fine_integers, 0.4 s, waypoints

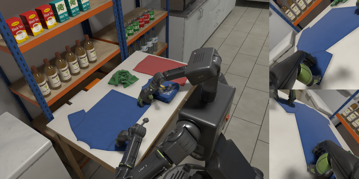R 464 -146 838, 0 -1 -100, 71 71 -1, 38, tips 15 20 124, 21 73 125, 4 73 126, -12 74 122, -27 76 109. L 384 193 842, 1 1 -100, -100 -1 -1, 42, tips 15 -18 124, 21 -75 126, 4 -75 125, -12 -76 122, -28 -78 109. Base. Camera -157 721 1872, 49 -59 -64, -82 -57 -10
46411,-14636,83752,11992,29015,-164,3792,1464,2040,12432,2093,7341,12494,410,7323,12571,-1241,7386,12177,-2731,7628,10936,38357,19270,84229,-22227,21999,-85,4163,1481,-1847,12445,2094,-7529,12555,411,-7492,12521,-1240,-7577,12172,-2760,-7776,10947,0,0,0

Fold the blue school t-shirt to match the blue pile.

46352,-14677,83199,11999,29046,-169,3810,1473,2007,12437,2090,7360,12497,412,7332,12576,-1244,7349,12176,-2729,7653,10940,38389,19291,83577,-22226,21995,-87,4171,1451,-1875,12398,2090,-7581,12530,414,-7510,12526,-1242,-7561,12170,-2755,-7761,10948,-5,-1,0
